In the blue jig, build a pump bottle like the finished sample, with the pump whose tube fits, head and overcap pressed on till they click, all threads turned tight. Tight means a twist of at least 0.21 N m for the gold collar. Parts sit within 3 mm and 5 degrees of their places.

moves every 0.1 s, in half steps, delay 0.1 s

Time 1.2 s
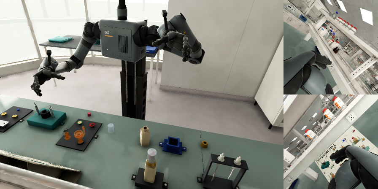C532 R394589419580513441440505420096t517487622i529606624m506607625r482607621e376613550 L526537394447513416415497553096t517513622i529394624m506393625r482393621e587578497

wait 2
Lr501511502
Lr504542495
Lr505563468
Lr504552450
Lr501525456
hold
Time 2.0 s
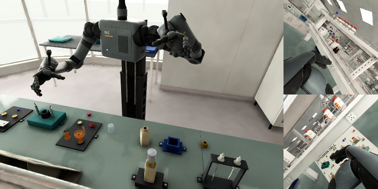C532 R394589419580513441440505420096t517487622i529606624m506607625r482607621e376613550 L526537394447513416415497553096t517513622i529394624m506393625r487459583e587578497

Lr500501493
Lr500499495
L498500501
L493502501501504502500
L481506502502510503500
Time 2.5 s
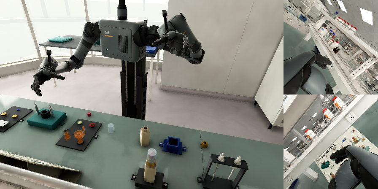C532 R394589418580513441440505420096t517487622i529606624m506607625r482607621e376613550 L526537394447513416415497553096t517513622i529394623m506393625r487460567e587578496

L470510503502516506500
L456512509502522509500
L445514515501528512500
L436510519502534516500
L428506525502540522500
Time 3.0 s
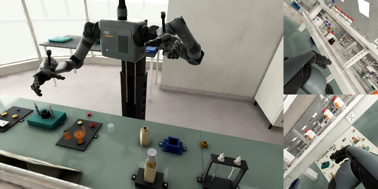C532 R394589418580513441440505420096t517487622i529606624m506607625r482607621e376613550 L514540397431510428428490568096t517513622i529394623m506393625r487460567e585581497

L426498532501544527500
L426488542499546534500e491514512
L431474548498546542500
L442458553495544549500
L459442552494542558500e486526511
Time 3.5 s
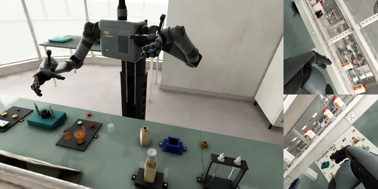C532 R394589418580513441440505420096t517487622i529606624m506607625r482607621e376613550 L494536408409484461466474590096t517513622i529394623m506393625r487460567e583588499

L481430548495538565500e488522514
L512422539495532575500e485526514
L544422524497522584500e481530515
L576430504503512589500e478532514
L605448482510502594500e476534511
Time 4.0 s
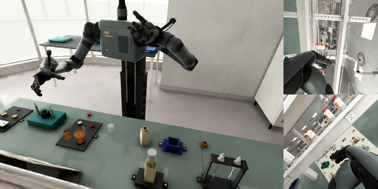C532 R394589418580513441440505420096t517487622i529606624m506607625r482607621e376613550 L497515419433427487512472595096t517513622i529394623m506393625r487460567e579594503

L629478460517492596500e472538509
L644518441527484596500e470536511
L649566427540476593500e470532513
L645616423552472589500e471530515
L626662427564470582500e471530512
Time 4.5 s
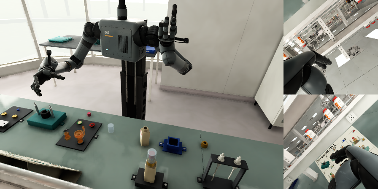C532 R394589418580513441440505420096t517487622i529606624m506607625r482607621e376613550 L536519405512408463525466591096t517513622i529394623m506393625r487460567e571603507

L597702439575468573500e472528509
L561730461584472566500e469526509
L523746487591478558500e469524509
L487748515596486552500e469524506
L458732540595496550500e468524502
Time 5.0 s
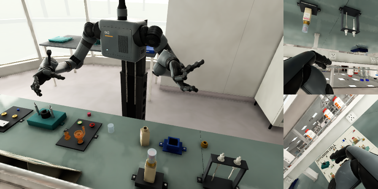C532 R394589418580513441440505420096t517487622i529606624m506607625r482607621e376613550 L555579393566477428537428558096t517513622i529394623m506393625r487460567e563610511

L437692549583502552500e468524495
L425640543566502555500e471522485
L422590527547498560500e473518475
L426552509531492562500e475518471
L429524497522488561500e477516467
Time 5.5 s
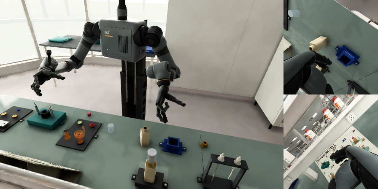C532 R394589418580513441440505420096t517487622i529606624m506607625r482607621e376613550 L537623404556552436575434512096t517513622i529394623m506393625r487460567e556615508

L431506493518488559500e478514469
L437496494515490555500e481510472
L441490495514490550500e483510475
L446486496513492543500e484508477
L453484498513494536500e487504480
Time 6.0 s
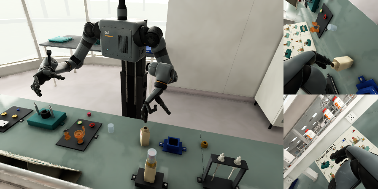C532 R394589418580513441440505420096t517487622i529606624m506607625r482607621e376613550 L518625403527583451596476513096t517513622i529394623m506393625r487460567e550618500

L460484501512496531500e488504484
L468486502510498525500e490504487
L476488501506500518500e491502489
L483492501504500512500e495500494
L490496500503500508500
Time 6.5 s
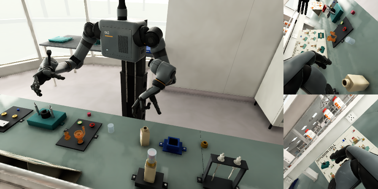C532 R394589418580513441440505420096t517487622i529606624m506607625r482607621e376613550 L508621403508591460599498515096t517513622i529394623m506393625r487460567e548619497

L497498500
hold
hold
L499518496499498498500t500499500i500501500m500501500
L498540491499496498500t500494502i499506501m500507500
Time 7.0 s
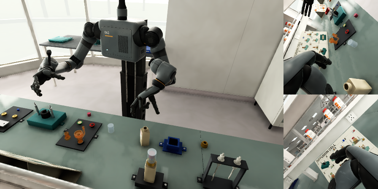C532 R394589418580513441440505420096t517487622i529606624m506607625r482607621e376613550 L508621403506592461599500515096t517513622i529394623m506393625r487460567e548619497

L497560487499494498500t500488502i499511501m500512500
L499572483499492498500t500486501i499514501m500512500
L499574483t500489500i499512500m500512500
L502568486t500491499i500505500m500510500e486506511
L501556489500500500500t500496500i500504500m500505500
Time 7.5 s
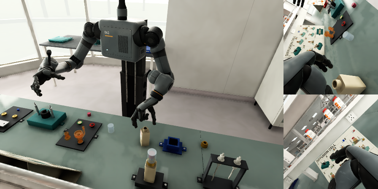C532 R394589418580513441440505420096t517487622i529606624m506607625r482607621e376613550 L507639399509592461598499519071t517497624i527411625m506409625r487460567e545621502

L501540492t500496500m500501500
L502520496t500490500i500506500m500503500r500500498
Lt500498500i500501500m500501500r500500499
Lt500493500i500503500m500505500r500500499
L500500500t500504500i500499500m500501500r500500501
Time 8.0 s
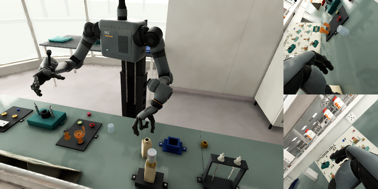C532 R394589418580513441440505420096t517487622i529606624m506607625r482607621e376613550 L508646398509592461598499519058t517489624i527415625m506414625r487460566e545621502

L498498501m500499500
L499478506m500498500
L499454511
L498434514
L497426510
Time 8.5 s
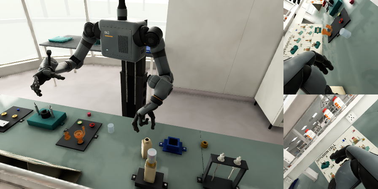C532 R394589418580513441440505420096t517487622i529606624m506607625r482607621e376613550 L507637400509591461598499520061t517492624i527415625m506414625r487460567e546620502

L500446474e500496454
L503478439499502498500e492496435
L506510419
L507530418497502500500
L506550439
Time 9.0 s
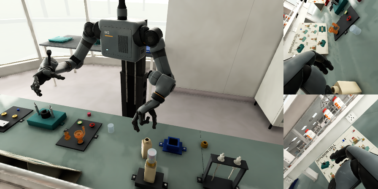C532 R394590418580513441440505420096t517487622i529606624m506607625r482607621e376613550 L508633385509591460598499518062t517492624i527415625m506414625r487460567e545619487

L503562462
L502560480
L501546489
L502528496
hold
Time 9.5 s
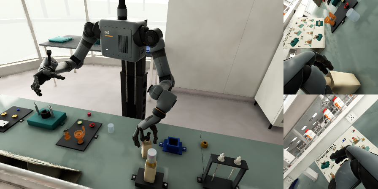C532 R394589418580513441440505420096t517487622i529606624m506607625r482607621e376613550 L509646379509591459598499518062t517492624i527415625m506414625r487460567e544619485

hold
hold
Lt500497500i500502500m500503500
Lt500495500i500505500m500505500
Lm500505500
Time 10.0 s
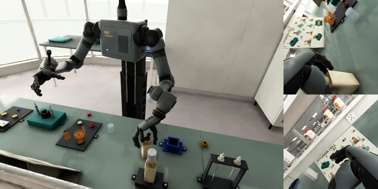C532 R394589418580513441440505420096t517487622i529606624m506607625r482607621e376613550 L509646379509591459598499518057t517490624i527416625m506416625r487460567e544619485

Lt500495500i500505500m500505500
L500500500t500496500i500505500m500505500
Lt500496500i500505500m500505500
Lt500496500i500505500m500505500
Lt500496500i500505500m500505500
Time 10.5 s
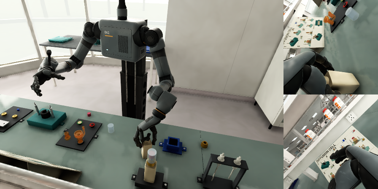C532 R394589418580513441440505420096t517487622i529606624m506607625r482607621e376613550 L509646379509591459598499518043t517484624i526424625m506424625r487460567e544619485

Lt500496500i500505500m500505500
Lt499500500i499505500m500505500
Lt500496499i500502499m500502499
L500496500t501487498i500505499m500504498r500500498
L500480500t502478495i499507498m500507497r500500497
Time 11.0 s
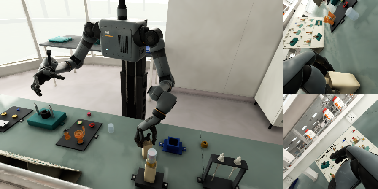C532 R394589418580513441440505420096t517487622i529606624m506607625r482607621e376613550 L509646379509591459598499518038t517483623i526428624m506428624r487460566e544619485

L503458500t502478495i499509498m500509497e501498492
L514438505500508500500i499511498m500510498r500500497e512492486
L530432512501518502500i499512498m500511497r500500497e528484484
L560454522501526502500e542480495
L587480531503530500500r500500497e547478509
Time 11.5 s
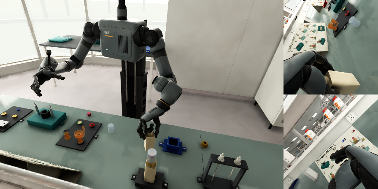C532 R393589418580512441440505420096t517487622i529606624m506607625r482607621e376613550 L515633381503591458600499507037t517481623i526428625m506428625r487460562e549616483

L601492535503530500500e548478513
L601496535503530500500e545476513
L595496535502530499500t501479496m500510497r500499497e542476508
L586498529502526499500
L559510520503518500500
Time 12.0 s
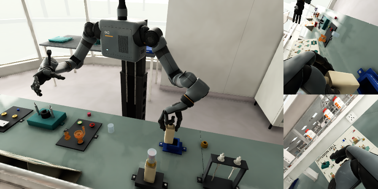C532 R394589418580513441440505420096t517487622i529606624m506607625r482607621e376613550 L540631391493591460598499480037t517481623i526428625m506428625r487459558e560610486

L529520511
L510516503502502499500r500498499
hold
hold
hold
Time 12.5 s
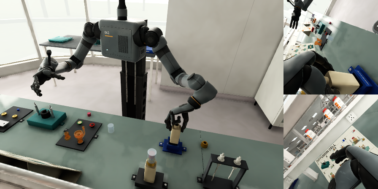C532 R394589418580513441440505420096t517487622i529606624m506607625r482607621e376613550 L544634392491592461597499477037t516481623i526428625m506428625r486457556e562609486

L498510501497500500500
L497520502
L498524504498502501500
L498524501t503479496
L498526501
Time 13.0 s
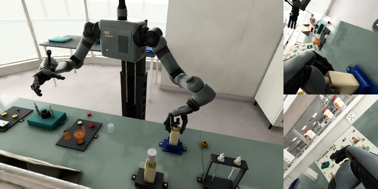C532 R394589418580513441440505420096t517487622i529606624m506607625r482607621e376613550 L544639392490591460597499476037t516481624i526428625m506428625r486457556e561610487

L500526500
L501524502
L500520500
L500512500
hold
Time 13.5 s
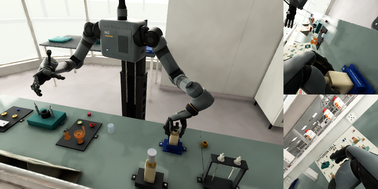C532 R394589418580513441440505420096t517487622i529606624m506607625r482607621e376613550 L544644392490591460597499476037t517481624i526428625m506428625r486457556e560611488

hold
Lt501489498i500505499m500505499
L500498500t500501500i500501500m500501500
Li500499500m500499500
Lt500501500i500498500m500498500
Lt500501500i500497500m500497500
L498496501t500502500i500497500m500497500
L501480504t500507500i501492500m500492500r500502504
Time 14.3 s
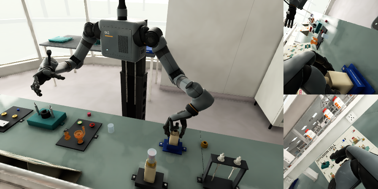C532 R394589418580513441440505420096t517487622i529606624m506607625r482607621e376613550 L544644392491591460597499476042t517484624i526425625m506425625r486457556e560611488

L503460508500498500500t500508500i501491500m500491500r500501505
L510444503500492500500t500505500r500501505
L520436490500484500500r500501506
L536442462500466500500
L550452433500450500500r500501504
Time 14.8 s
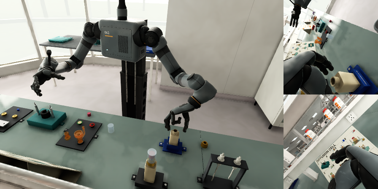C532 R394589419580513441440505420096t517487622i529606624m506607625r482607621e376613550 L547631391495591459599499485058t517491624i527416625m506416625r487459563e562609486

L558460422500442500500
L559460419500440500500
L558458422498440501500r500500501e492486453
L558458422497440500500e489484450
L557458420499440498500
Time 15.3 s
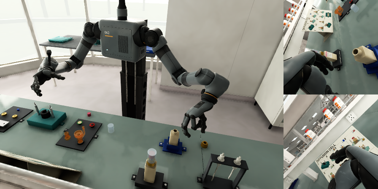C532 R394589418580513441440505420096t517487622i529606624m506607625r482607621e376613550 L563620371515591462593500538059t517491624i527416625m506416625r487460566e561604474

L559458419499442498500
L559460419498440497500
L559462419498440497500
L555466424499446498500
L548476435499454498500
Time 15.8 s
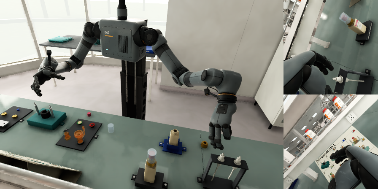C532 R394589418580513441440505420096t517487622i529606624m506607625r482607621e376613550 L580609350533591476560500580059t517491624i527416625m506416625r487459567e559594457

L534500459498470497500
L520518480498486497500
L508518494
hold
hold
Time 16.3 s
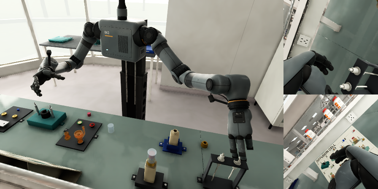C532 R394589418580513441440505420096t517487622i529606624m506607625r482607621e376613550 L586610342537591482543500590059t517491624i527416625m506416625r487459567e557591452

hold
L504514502t500495500i500505500m500506500
L510530503t500489500i499510500m500511500
L511542501t500489500i499511500m500512500
L512548499t500490500i499511500m500506500
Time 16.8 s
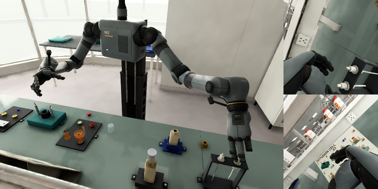C532 R394589418580513441440505420096t517487622i529606624m506607625r482607621e376613550 L587614342537591482544500590045t517484624i526422625m506423625r487459567e556592453

L509542498t500497500i499506500m500506500
L504530499t500497500i500504500
L502516499t500499499i500502499m500502499
Lt501492499i500505499m500504499r500500498
Lt500499500i500501500m500501500r500501500
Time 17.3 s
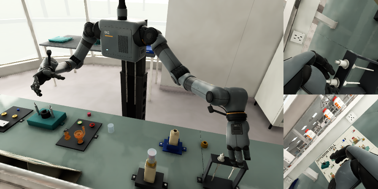C532 R394589418580513441440505420096t517487622i529606624m506607625r482607621e376613550 L589623342537591482544500590030t517477623i525432624m506431624r487459567e556593453

Lt500495499i500502499m500503499r500500499
Lt499500500i500501500m500502500r500500501
L500500500501498502500t500496500i500504500m500504500
Li500502501
L500498500i500503500m500504500
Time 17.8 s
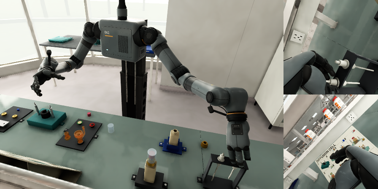C532 R394589418580513441440505420096t517487622i529606624m506607625r482607621e376613550 L589622342537591483543500590019t517471623i525436624m506436624r487460567e556593453

Lt500497500i500504500m500504500
Lt500497500i500505500m500504500
Lt500496500m500504500
Li500505500m500504500
Lt500497500i500505500m500504500
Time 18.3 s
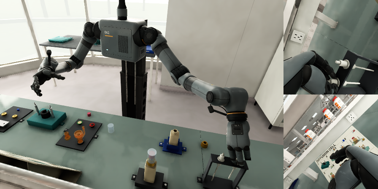C532 R394589418580513441440505420096t517487622i529606624m506607625r482607621e376613550 L589622342537591483543500590010t517467623i525441625m506441624r487460567e556593453

Lt500501500i500505500m500499500
Lt500499500i500501500m500501500
Lt500494499i500502499m500503499r500500499
L500498500t501489497i500504498m500505498r500500497
L500478500t501491497i500503498m500504498
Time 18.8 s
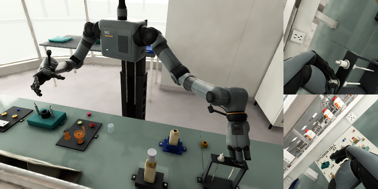C532 R394589418580513441440505420096t517487622i529606624m506607625r482607621e376613550 L589622342537591483543500590007t517466624i524444625m506442625r487460565e556593453

L500452500t501491497i500504498m500504498r500500497
L500428500r500500497
L500414500t500492498r500500497
L500406500r500500497
L498412504
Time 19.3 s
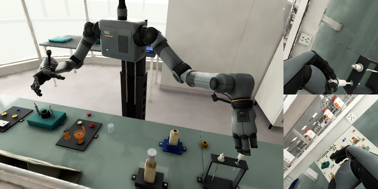C532 R394589418580513441440505420096t517487622i529606624m506607625r482607621e376613550 L589603342537591482543500590006t517466623i524444624m506442624r487460561e558586450

L482434522501506502500t501492498r500499497
L464462541502512503500e504520518
L447490562501518504500
L433508577502522506500t501490497m500505498r500499498
L427516585502526506500t501489496i500505498m500506497
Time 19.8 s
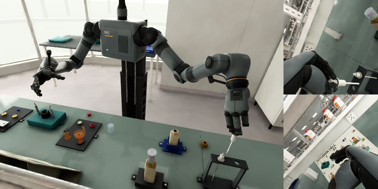C532 R394589418580513441440505420096t517487622i529606624m506607625r482607621e376613550 L578594354532592478554501584006t517466623i524444624m506442624r487458557e559593457

L427516585502526506500t501488496r500499499
L427518585505526506500
L427518585505526506500
L427518585505526506500
L428516584503524508500e479542552
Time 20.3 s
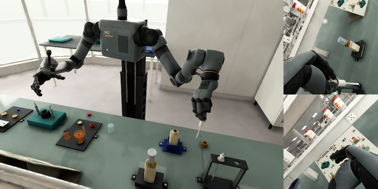C532 R394589418580513441440505420096t517487622i529606624m506607625r482607621e376613550 L558598376522594473572503569005t517465623i524444624m506442624r486457556e557607473

L431516581503524508500e478538550
L437518575504524505500e481532548
L455522550502516503500
L477526526502508503500
L490518510t501491497i500504499m500505498
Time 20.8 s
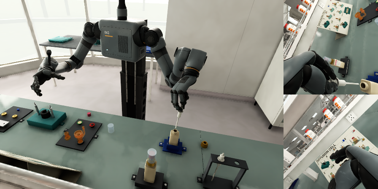C532 R394589419580512441440505420096t517487622i529606624m506607625r482607621e376613550 L544603392515595471582504557005t517465623i524444624m506442624r486457556e553614484

L497508502t501493498i500503499
hold
L500500500i500503499m500504498
L500502500
L498510501497500492500
